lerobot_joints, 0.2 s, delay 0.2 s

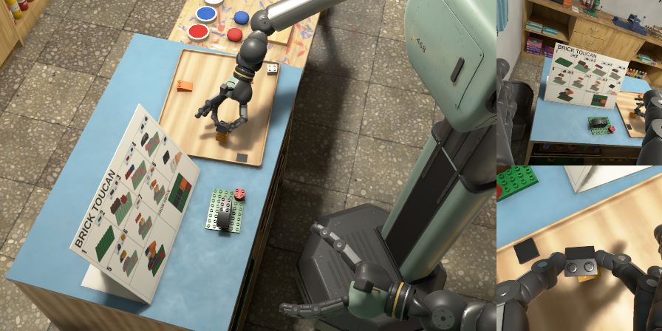R joints -13 42 -3 89 -44 -9 114, 472 -345 859, 52 42 -75, 63 -78 0, 25, tips 0 -21 144, 23 78 145, 0 22 146, -23 79 145. L joints -8 39 35 126 -68 6 164, 510 287 1266, 70 -67 -25, -61 -74 26, 126, tips 0 76 145, 23 -74 147, 0 -74 147, -23 -74 147. Torso joints 925. Base. Camera 733 586 2166, -18 -50 -85, -95 32 2
{"right_j1.pos": -12.9, "right_j2.pos": 42.4, "right_j3.pos": -2.8, "right_j4.pos": 88.6, "right_j5.pos": -44.2, "right_j6.pos": -8.5, "right_j7.pos": 114.2, "right_grip.pos": 20, "right_thumb_x.pos": 0.0, "right_thumb_y.pos": -21.3, "right_thumb_z.pos": 144.2, "right_index_x.pos": 23.0, "right_index_y.pos": 77.8, "right_index_z.pos": 145.2, "right_middle_x.pos": 0.0, "right_middle_y.pos": 21.5, "right_middle_z.pos": 145.9, "right_ring_x.pos": -23.0, "right_ring_y.pos": 79.3, "right_ring_z.pos": 144.8, "left_j1.pos": -7.9, "left_j2.pos": 38.5, "left_j3.pos": 35.0, "left_j4.pos": 126.1, "left_j5.pos": -67.7, "left_j6.pos": 5.6, "left_j7.pos": 163.8, "left_grip.pos": 100, "left_thumb_x.pos": 0.0, "left_thumb_y.pos": 75.8, "left_thumb_z.pos": 144.9, "left_index_x.pos": 23.0, "left_index_y.pos": -74.1, "left_index_z.pos": 146.5, "left_middle_x.pos": 0.0, "left_middle_y.pos": -74.1, "left_middle_z.pos": 146.5, "left_ring_x.pos": -23.0, "left_ring_y.pos": -74.1, "left_ring_z.pos": 146.5, "t1.pos": 925.4, "forward.pos": 0.0, "left.pos": 0.0, "turn_left.pos": 0.0}

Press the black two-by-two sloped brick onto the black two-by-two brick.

{"right_j1.pos": -6.5, "right_j2.pos": 39.0, "right_j3.pos": -11.1, "right_j4.pos": 92.2, "right_j5.pos": -46.7, "right_j6.pos": -14.2, "right_j7.pos": 113.5, "right_grip.pos": 8, "right_thumb_x.pos": 0.0, "right_thumb_y.pos": -0.9, "right_thumb_z.pos": 136.4, "right_index_x.pos": 23.0, "right_index_y.pos": 77.9, "right_index_z.pos": 144.4, "right_middle_x.pos": 0.0, "right_middle_y.pos": -9.5, "right_middle_z.pos": 131.9, "right_ring_x.pos": -23.0, "right_ring_y.pos": 79.1, "right_ring_z.pos": 145.0, "left_j1.pos": -7.9, "left_j2.pos": 38.5, "left_j3.pos": 35.0, "left_j4.pos": 126.0, "left_j5.pos": -67.7, "left_j6.pos": 5.6, "left_j7.pos": 163.7, "left_grip.pos": 100, "left_thumb_x.pos": 0.0, "left_thumb_y.pos": 75.8, "left_thumb_z.pos": 144.9, "left_index_x.pos": 23.0, "left_index_y.pos": -74.1, "left_index_z.pos": 146.5, "left_middle_x.pos": 0.0, "left_middle_y.pos": -74.1, "left_middle_z.pos": 146.5, "left_ring_x.pos": -23.0, "left_ring_y.pos": -74.1, "left_ring_z.pos": 146.5, "t1.pos": 925.7, "forward.pos": -0.1, "left.pos": 0.1, "turn_left.pos": 0.0}
